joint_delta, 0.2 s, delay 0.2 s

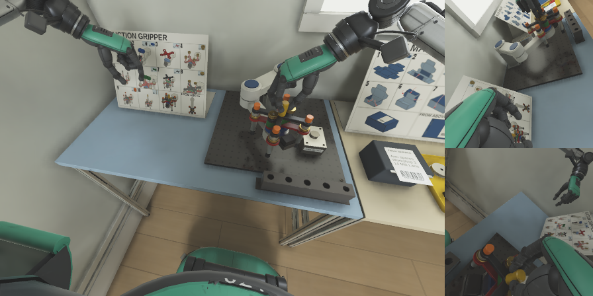R joints 85 40 -65 92 108 -80 -46, 498 -70 205, 0 2 -100, -9 100 2, 11, tips 14 34 124, 25 57 125, 7 63 126, -10 43 56, -22 42 51. L joints 106 69 -90 75 122 -77 -59, 542 379 216, 0 0 -100, -45 89 0, 21, tips 15 -22 124, 15 -72 126, 6 -43 74, -10 -40 66, -22 -39 60. Torso joints 227. Base. Head 11 45. Camera 140 16 477, 59 14 -80, 19 -98 -3

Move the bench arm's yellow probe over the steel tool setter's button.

R497541513434534436384489t504510497i498493498m499488495r500501499l500500500 L499498499498500501500499t500500500i499500500m500500500r500500500l500500500 T501 B500500500
